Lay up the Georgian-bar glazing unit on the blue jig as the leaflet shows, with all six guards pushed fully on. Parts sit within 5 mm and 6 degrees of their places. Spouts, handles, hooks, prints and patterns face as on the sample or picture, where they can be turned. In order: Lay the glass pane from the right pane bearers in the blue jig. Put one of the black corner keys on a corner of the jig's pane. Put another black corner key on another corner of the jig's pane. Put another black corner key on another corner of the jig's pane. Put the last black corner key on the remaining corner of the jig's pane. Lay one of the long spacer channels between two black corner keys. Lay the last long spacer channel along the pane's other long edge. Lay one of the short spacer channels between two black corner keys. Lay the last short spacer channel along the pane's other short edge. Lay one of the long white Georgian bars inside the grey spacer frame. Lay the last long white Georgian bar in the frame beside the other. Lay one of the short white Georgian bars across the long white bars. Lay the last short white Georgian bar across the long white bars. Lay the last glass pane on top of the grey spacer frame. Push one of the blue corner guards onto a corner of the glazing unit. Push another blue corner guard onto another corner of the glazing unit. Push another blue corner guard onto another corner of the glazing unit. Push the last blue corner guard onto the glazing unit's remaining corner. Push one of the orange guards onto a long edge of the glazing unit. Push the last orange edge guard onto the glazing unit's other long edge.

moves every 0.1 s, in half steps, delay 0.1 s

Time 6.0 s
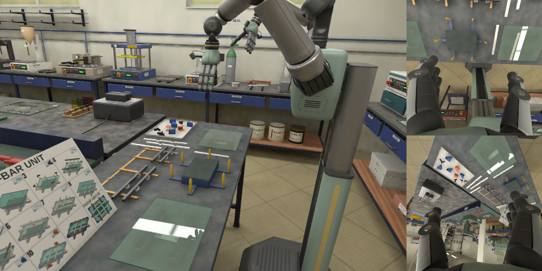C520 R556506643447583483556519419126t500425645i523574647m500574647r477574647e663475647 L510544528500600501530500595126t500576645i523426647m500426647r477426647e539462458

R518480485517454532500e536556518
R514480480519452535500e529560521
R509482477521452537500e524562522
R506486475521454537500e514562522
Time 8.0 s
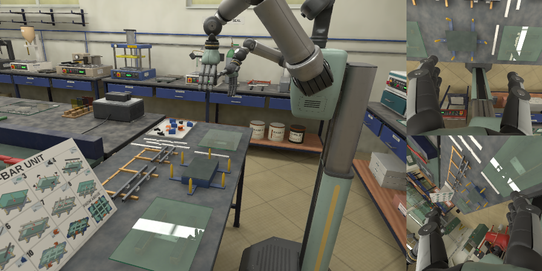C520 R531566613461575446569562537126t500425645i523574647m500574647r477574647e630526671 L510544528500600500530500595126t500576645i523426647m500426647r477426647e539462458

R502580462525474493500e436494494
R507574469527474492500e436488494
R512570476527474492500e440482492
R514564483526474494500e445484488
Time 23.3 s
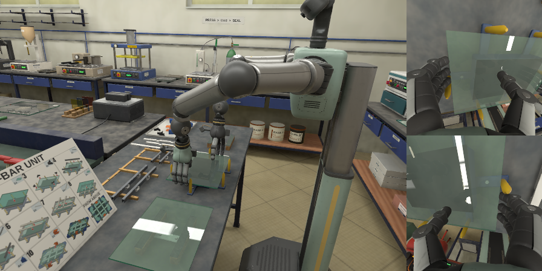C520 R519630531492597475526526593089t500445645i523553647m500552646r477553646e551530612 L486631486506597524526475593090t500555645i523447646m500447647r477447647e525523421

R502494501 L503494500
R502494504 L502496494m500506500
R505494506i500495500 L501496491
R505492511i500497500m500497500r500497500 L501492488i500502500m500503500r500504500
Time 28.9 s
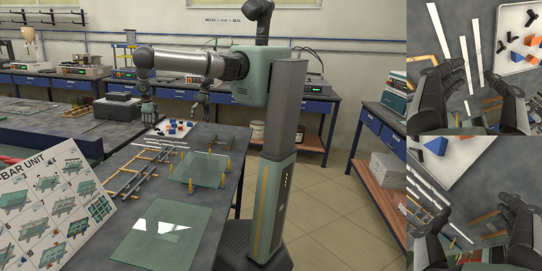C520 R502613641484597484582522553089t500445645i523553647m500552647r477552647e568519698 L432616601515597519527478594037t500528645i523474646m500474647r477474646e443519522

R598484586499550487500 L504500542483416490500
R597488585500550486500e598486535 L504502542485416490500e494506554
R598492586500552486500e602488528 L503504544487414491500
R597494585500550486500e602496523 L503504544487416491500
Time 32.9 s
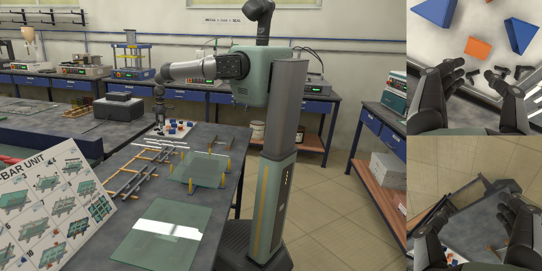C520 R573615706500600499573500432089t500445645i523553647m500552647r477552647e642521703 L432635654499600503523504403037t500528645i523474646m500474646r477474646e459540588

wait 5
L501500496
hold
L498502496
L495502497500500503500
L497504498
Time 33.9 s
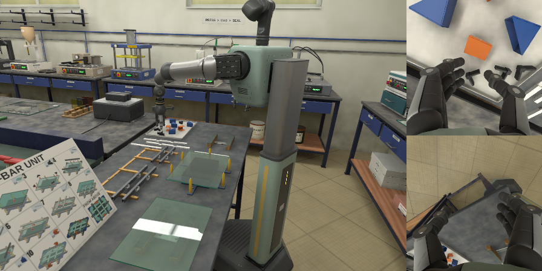C520 R573615705500600499573500432089t500445645i523553647m500552647r477552647e642521703 L431636654499600503523504403037t500528645i523474646m500474647r477474646e459540588

L498508496
L500514497
L501516496
L502516497
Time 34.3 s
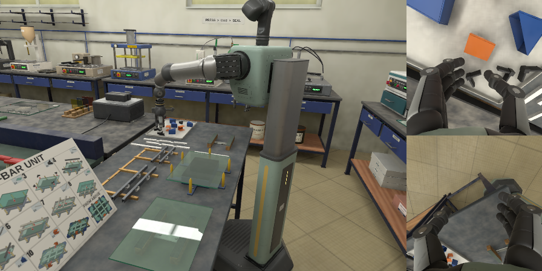C520 R573615706500600499573500432089t500445645i523553647m500552647r477552647e642521703 L431639655498600503523504403037t500528645i523474646m500474647r477474646e460542589

L501510496
hold
hold
Lt500496500i500503500m500503500r500503500
L502500497t500495500i500505500m500505500r500505500
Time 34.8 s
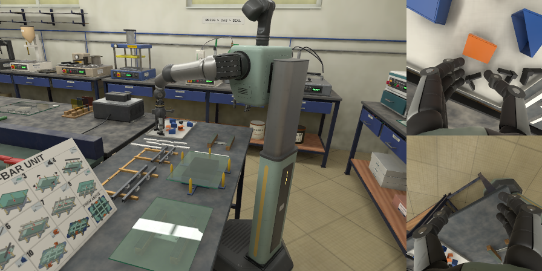C520 R573615705499600499573500432089t500445645i523553647m500552647r477552647e642521703 L431640655498600503523504403037t500528645i523474646m500474647r477474646e461543589

Lt500495500
Lt500495500i500505500m500505500r500505500
Lt500495500i500505500m500504500r500504500
Lt500496499i500501500m500501500r500501500
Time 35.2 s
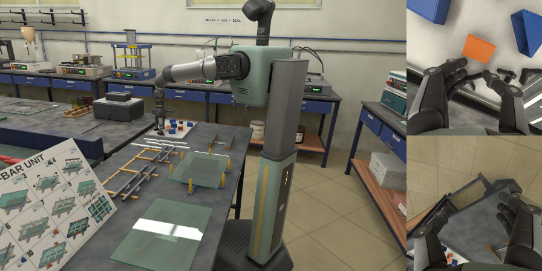C520 R573615705499600499573500432089t500445645i523553647m500552647r477552647e642521703 L431640655498600503523504403026t500523645i523479646m500479646r477479647e461543590

Lt500494498i500501499m500502499r500503499
Lt500492497i500502499m500502499r500504498
L501498496
L501494496t500493498i500503499m500503499r500507498
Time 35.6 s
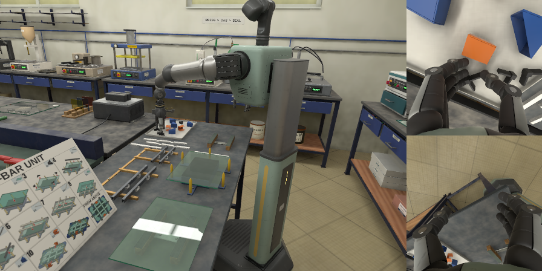C520 R573615706500600499573500432089t500445645i523553647m500552647r477552647e642521703 L431641655498600503523504403021t500520644i523482646m500482646r477478646e461543590

L501484496i500502500m500502500
L501468496t500495499
L501456496m500501500r500509498
L500450497
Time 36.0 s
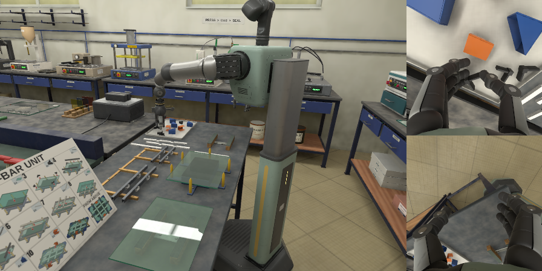C520 R573615706500600499573500432089t500445645i523553647m500552647r477552647e642521703 L431635655498600504523504403018t500519644i523484646m500484646r477478647e459540588

L500452497e497468500
L501464496e498470503
L501478496e502482504
hold
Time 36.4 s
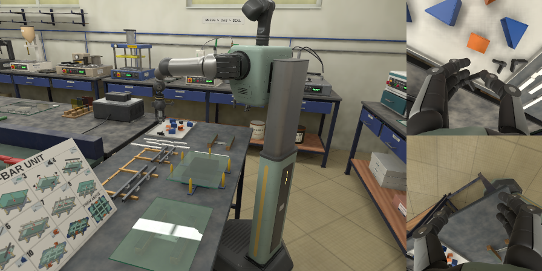C520 R573615706499600499573500432089t500445645i523553647m500552647r477552647e642521703 L431628655498600504523504403018t500519644i523484646m500484645r477478647e457535587

hold
hold
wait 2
B499500505
B497500514
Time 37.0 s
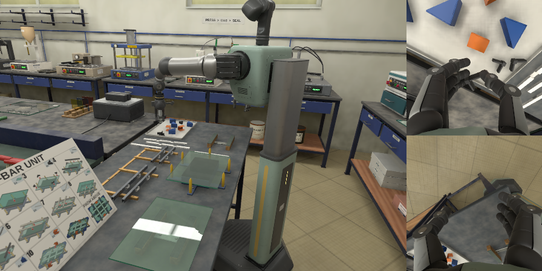C520 R573615706500600499573500432089t500445645i523553647m500552647r477552647e642521703 L431627655498600504523504403018t500519644i523484646m500484645r477478647e457534587

B494500525
B491500536
B489500545
B488499553
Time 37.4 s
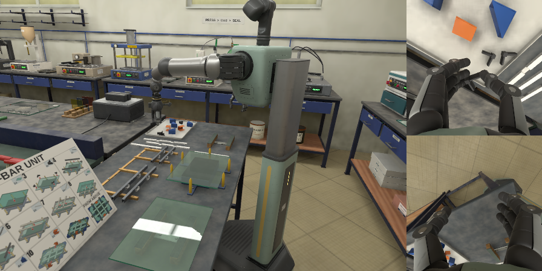C520 R565615703500600499578500437089t500445645i523553647m500552647r477552647e634521705 L427627642498600503530504405018t500519644i523484646m500484645r477478647e458534576

B486499560
B484499566
B483499572
B483499575
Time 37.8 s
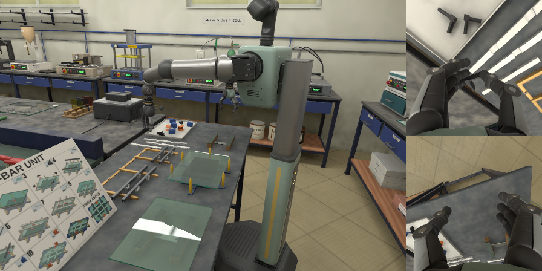C520 R545615694500600499588500452089t500445645i523553647m500552647r477552647e614521708 L420627610497600503547504412018t500519644i523484646m500484645r477478647e463534550

B482499578
B481499580
B481499580
B482499576
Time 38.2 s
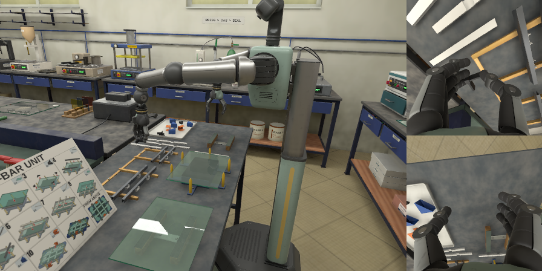C520 R523615677500600499597500475089t500445645i523553647m500552647r477552647e586521707 L421627565497600502566504425018t500519644i523484646m500484645r477478647e477534518

B483499575
B484499569
B485499564
B487499557
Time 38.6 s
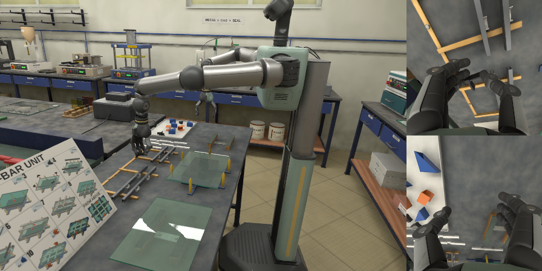C520 R504615654500600499600500499089t500445645i523553647m500552647r477552647e555521697 L433627520496600502583504444018t500519644i523484646m500484645r477478647e501534486

B489499548
B490500540
B493500530
B496500520
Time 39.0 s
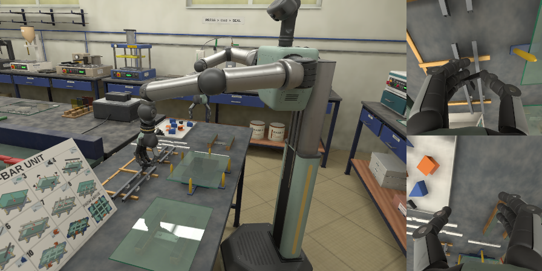C520 R497615640501600499599500512089t500445645i523553647m500552647r477552647e544521692 L444627499496600501589504455018t500519644i523484646m500484645r477478647e513534476

L503498500 B498500510
Li500501500m500501500r500510498
hold
hold
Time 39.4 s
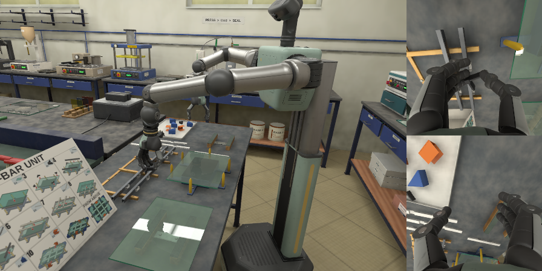C520 R495615636501600499599500516089t500445645i523553647m500552647r477552647e541521689 L447627493496600501591504458018t500519644i523484646m500484645r477478647e517534472

hold
Lt500495499r500508497
Lt500496499
Li500499500m500499500r500507497
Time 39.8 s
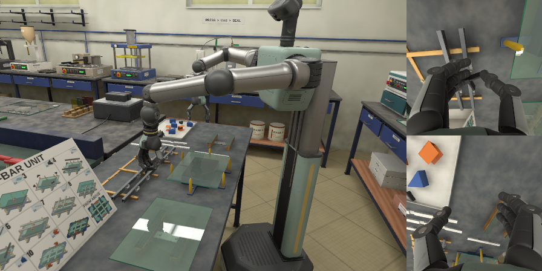C520 R495615636500600499599500516089t500445645i523553647m500552647r477552647e541521689 L448627493496600501591504458018t500520645i523485645m500485645r477479647e517534472

Lt500496499r500507498
Lr500508498
hold
L508496496500506500500t500495499
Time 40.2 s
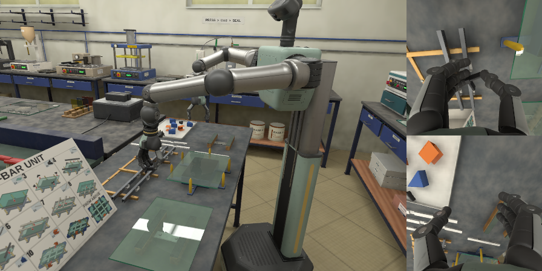C520 R495615636500600499599500516089t500445645i523553647m500552647r477552647e541521689 L447627493496600501591504458019t500520645i523484646m500484645r477479647e517534472

L513492492500516500500m500501500e503484492
L524488487499534502500e506474475
L536484484497550500500r500507498e511472464
L548484477498568499500t500496498m500499500e518474454
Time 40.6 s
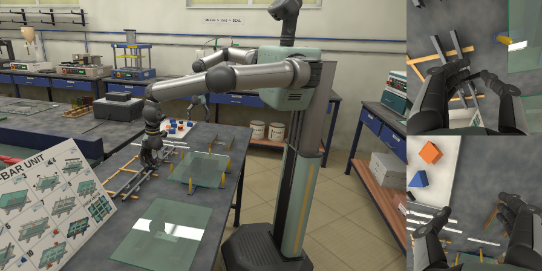C520 R495615636500600499599500516089t500445645i523553647m500552647r477552647e541520689 L452625491496600500578503438018t500520645i523484646m500485645r477479647e519529466

Re497500498 L556484473498580499500r500506498e521470449
L554484472498584499500t500497499i500499500e523464450
L560486471497586498500t500496499r500507498
L558488473497586498500t500494498i500501500m500501500r500509498
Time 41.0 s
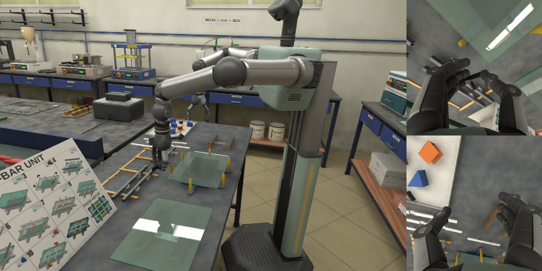C520 R495615636501600499599500516089t500445645i523553647m500552647r477552647e541521689 L462623487497600500534501406019t500520645i523483646m500484645r477479647e523523456

L557490472498586499500t500493498
L557492472498588499500i500502500m500502500
L557492472498588499500m500501500
L557494472498586496500t500495499r500508498
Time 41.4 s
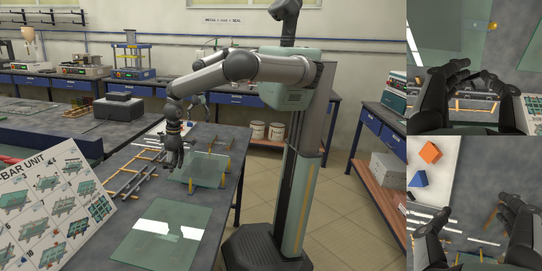C520 R495615636500600499599500516089t500445645i523553647m500552647r477552647e541521689 L476621480498600499462499408017t500520645i523485646m500485645r477479647e532516444

L557496472498586496500t500496499i500499500m500499500r500507498
L557496472500586497500t500497499
L558494473500586497500t500497499i500498500m500498500r500506498
L558496473500588497500t500498499e533502467
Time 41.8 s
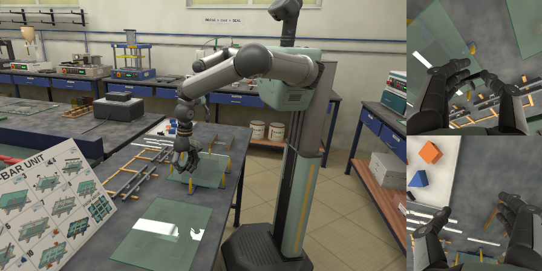C520 R495615636501600499599500516089t500445645i523553647m500552647r477552647e541521689 L489620475500600499414499450019t500520645i523484646m500484645r477479647e539511437

L558500473500588497500t500497499r500507498e534514465
L558506473501586496500t500495499m500501500e535510468
L556508473500586497500t500493498i500502500m500502500r500508498e539514466
L556512473500584497500t500492498e535518471
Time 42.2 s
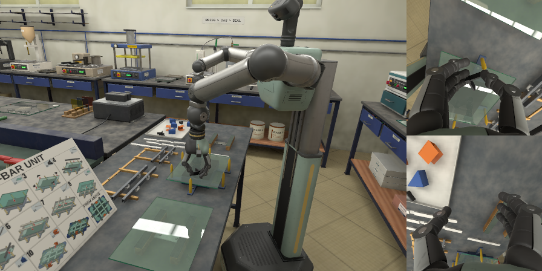C520 R495615636501600499599500516089t500445645i523553647m500552647r477552647e541521689 L501621469500600498401501513019t500520645i523483646m500484645r477479647e548514428

L554518475501582496500t500493498e534524473
L545518478501568496500t500495499r500507498e528524478
L534518483500552497500t500497499i500499500m500499500r500507498
L521514491500534500500t500498499i500498500r500506498
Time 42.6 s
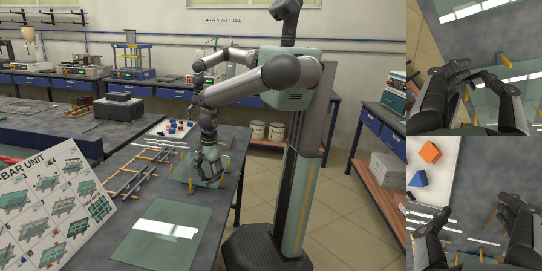C520 R495615636500600499599500516089t500445645i523553647m500552647r477552647e541520689 L510625465502600498418503557017t500520645i523485646m500485645r477479647e554517424

L513512495500516500500i500498501m500498501r500505499
Lt500498500i500498501m500498501
Lt500497499i500499500r500506498
L502498501500500500500
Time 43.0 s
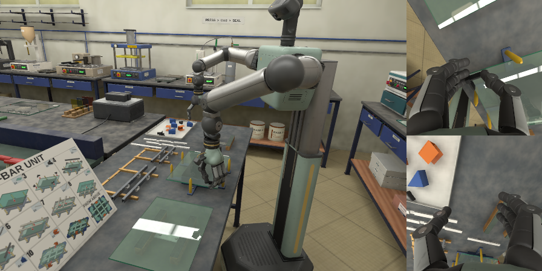C520 R495615636500600499599500516089t500445645i523553647m500552647r477552647e540520689 L512627464502600497425503566020t500521645i523483646m500483646r477479647e556519422

Lr500505499
Lr500505499
Lt500495498i500501500m500501499r500506498
Lt500495499
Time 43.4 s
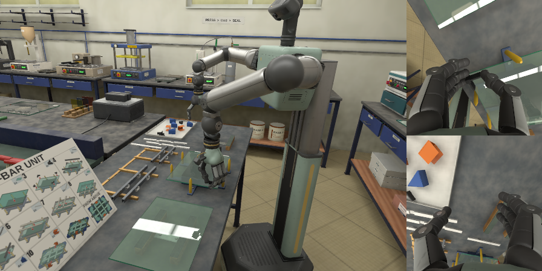C520 R495615636500600499599500516089t500445645i523553647m500552647r477552647e540520689 L512627464502600497425503566020t500521645i523483646m500483646r477479647e556519422

L500500500m500501500r500507498
Lt500495499
Lr500506498
Lt500496499
Lt500497499i500499500m500499500r500505499
Lt500498499
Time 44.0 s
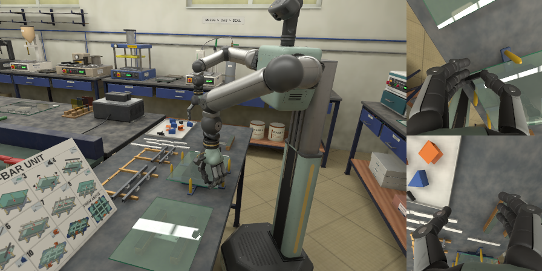C520 R495615636500600499599500516089t500445645i523553647m500552647r477552647e540520689 L512627464502600497425503566019t500520645i523484646m500484646r477479647e556519423

Lr500505499
hold
Lt500496499r500506498
Lt500495499i500501500m500501500r500507498
hold
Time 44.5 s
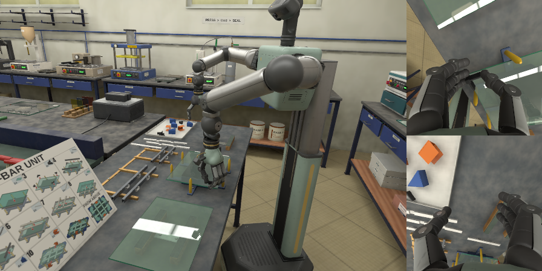C520 R495615636500600499599500516089t500445645i523553647m500552647r477552647e540520689 L512627464502600497425503566020t500521645i523483646m500483646r477479647e556519423

Lt500495498
Lt500496499r500506499
hold
L505498503502500501500t500497499i500499500m500499500r500505498
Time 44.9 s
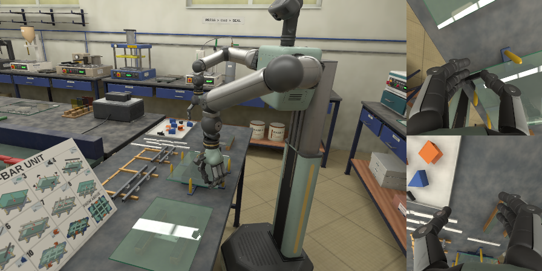C520 R495615636500600499599500516089t500445645i523553647m500552647r477552647e540520689 L512627464502600497425503566019t500520645i523484646m500484646r477479647e556519423

L505498506503498500500t500498499r500505498
L507498507
L507502505503500500500t500497499r500506498
L505504503503500500500t500495499i500501500m500501500r500507499
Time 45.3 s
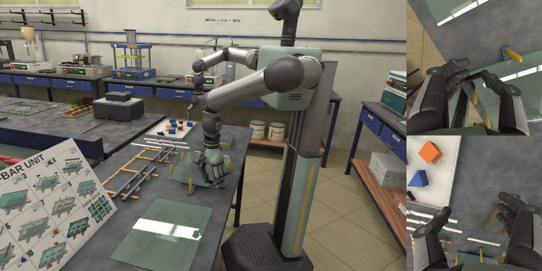C520 R495615636500600499599500516089t500445645i523553647m500552647r477552647e540520689 L513627465502600499425503566020t500521645i523483646m500483646r477479647e557519422

L503504502t500493498i500502500m500502499r500508498
L502506501
L503508500t500494498m500501500r500507498
L503510500t500496499i500499500r500506498e496514502
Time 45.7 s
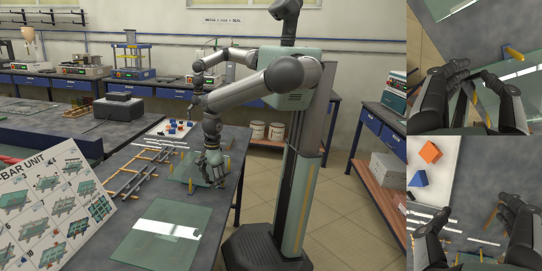C520 R495615636500600499599500516089t500445645i523553647m500552647r477552647e540520689 L513628466502600500424502565018t500520645i523484646m500485645r477479647e556520422

L503508500m500499500e501522498
L503506500t500497499m500499500
Lt500498499r500505498
hold
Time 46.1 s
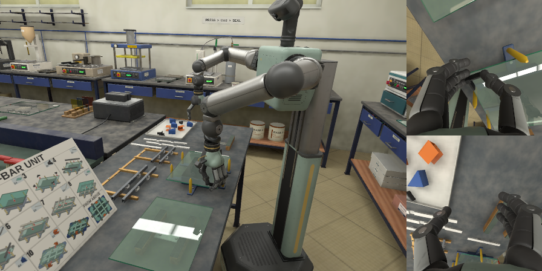C520 R495615636500600499599500516089t500445645i523553647m500552647r477552647e541521689 L513631465503600500424502565019t500520645i523483646m500484646r477479647e557523422

Lt500496499r500507498
Lt500494498i500501500m500501500
Lt500492498i500502500r500508498
hold
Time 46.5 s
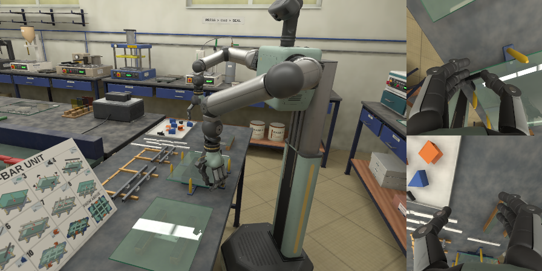C520 R495615636500600499599500516089t500445645i523553647m500552647r477552647e541521689 L513631466503600500424502565019t500521645i523484646m500484646r477479647e557523422

Lt500494499i500501500r500507499
Lt500496499i500499500
Lt500498499m500499500r500506498
Li500498500r500506498
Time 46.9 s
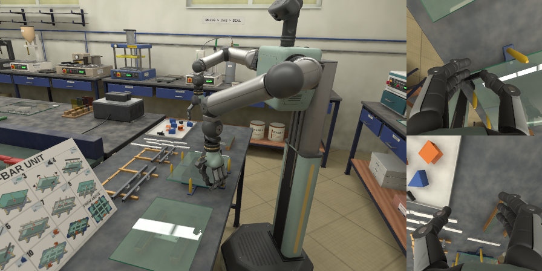C520 R495615636500600499599500516089t500445645i523553647m500552647r477552647e540521689 L513631466503600500424502565017t500519645i523485646m500485646r477478647e557523422

Lt500499499m500498500r500505498
Lr500505499
Lt500496499r500506498
Lt500493498i500502500m500502500r500507498
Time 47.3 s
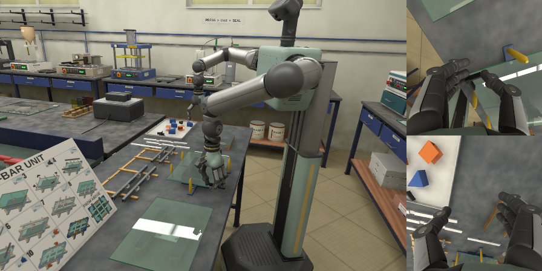C520 R495615636500600499599500516089t500445645i523553647m500552647r477552647e540521689 L513630466503600500424502565020t500521645i523483646m500483646r477479647e557523422

Lt500491498m500503500r500508498
hold
Lt500494498m500501500r500507498
Lt500497499i500499500m500499500r500507498
